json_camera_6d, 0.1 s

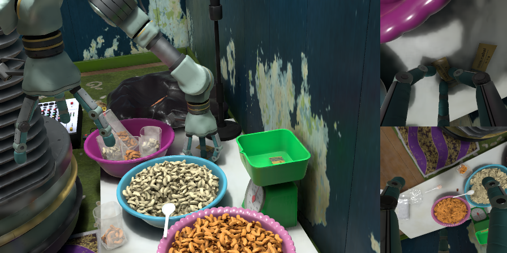R -213 17 770, 8 89 46, 71 -37 60, 142, tips 0 -82 147, 71 41 147, -71 41 147. L 39 88 1274, 10 88 46, -2 -46 89, 26, tips 0 18 146, 21 -12 146, -18 -10 147. Camera 777, -8 -89 -46
{"right": {"position": [-0.213, 0.017, 0.770], "rotation": [-0.698, -0.277, 0.660, 0.711, -0.370, 0.598], "gripper": 0.142, "thumb": [0.000, -0.082, 0.147], "index": [0.071, 0.041, 0.147], "middle": [-0.071, 0.041, 0.147]}, "left": {"position": [0.039, 0.088, 1.274], "rotation": [-0.995, 0.099, 0.031, -0.019, -0.461, 0.887], "gripper": 0.026, "thumb": [0.000, 0.018, 0.146], "index": [0.021, -0.012, 0.146], "middle": [-0.018, -0.010, 0.147]}}

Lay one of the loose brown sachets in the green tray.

{"right": {"position": [-0.213, 0.017, 0.770], "rotation": [-0.698, -0.277, 0.660, 0.711, -0.371, 0.597], "gripper": 0.142, "thumb": [0.000, -0.082, 0.147], "index": [0.071, 0.041, 0.147], "middle": [-0.071, 0.041, 0.147]}, "left": {"position": [0.039, 0.089, 1.275], "rotation": [-0.994, 0.101, 0.032, -0.019, -0.462, 0.887], "gripper": 0.018, "thumb": [0.000, 0.014, 0.146], "index": [0.017, -0.009, 0.146], "middle": [-0.014, -0.008, 0.147]}}
